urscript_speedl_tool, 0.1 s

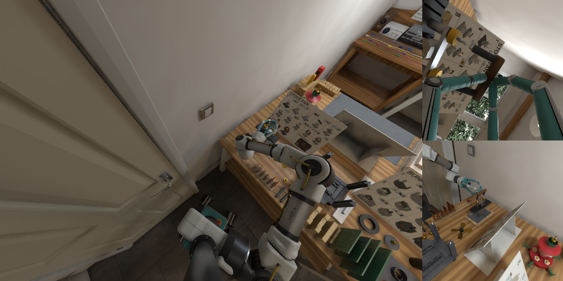R 399 745 524, 72 1 70, 0 -100 2, 7, tips 0 -18 199, 4 4 198, -5 4 198. Base. Camera 996, 0 88 47, 100 0 0

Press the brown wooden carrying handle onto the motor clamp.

speedl(in_tool([0.000, 0.000, 0.000, 0.00, 0.00, 0.00]), a=5)
rq_move(242)
set_thumb([0.000, 0.000, 0.000])
set_index([0.000, 0.000, 0.000])
set_middle([0.000, 0.000, 0.000])
set_base([0.000, 0.000, 0.00])
